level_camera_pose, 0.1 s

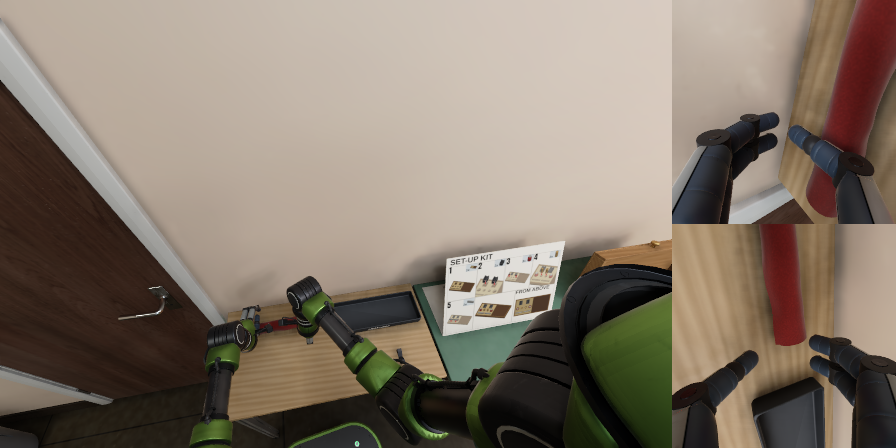R -92 910 362, -8 93 36, -13 -37 92, 50, tips 0 -34 146, 12 33 146, -12 33 146. L -276 918 392, -3 59 81, 20 80 -57, 9, tips 0 13 145, 12 -13 147, -12 -13 146. Base. Camera 1828, 0 75 66, 100 0 0
R477728341492593536487463592050t500500500i500500500m500500500 L431730348497559581520580443009t500500500i500500500m500500500 B500500500

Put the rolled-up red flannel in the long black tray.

R477727341494593536486464592050 L431731348497558581520580444019t500509502m500499500
